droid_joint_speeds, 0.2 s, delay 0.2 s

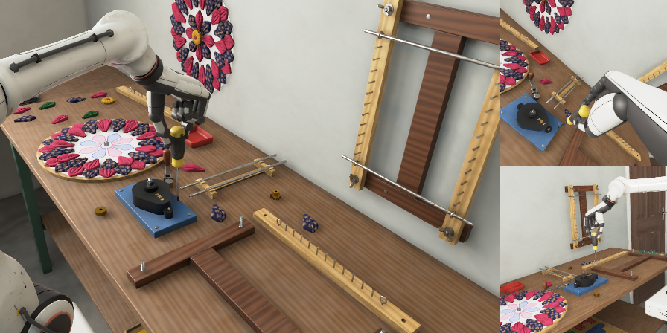R joints -28 -22 111 -30 61 8, 477 200 1061, 5 4 -100, 99 16 6, 12, tips 24 43 176, 22 89 178, 9 64 89, -14 61 79, -31 59 72. Torso joints 335. Base. Camera -7 -596 1524, 58 64 -50, 76 -64 5

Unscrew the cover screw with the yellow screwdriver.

[-0.10, -0.01, 0.11, -0.07, -0.08, 0.18, 1.00, 0.000, 0.000, 0.000, 0.000, 0.000, 0.000, 0.000, 0.000, 0.000, 0.000, 0.000, 0.000, 0.000, 0.000, 0.000, 0.000, 0.000, 0.000, 0.00]
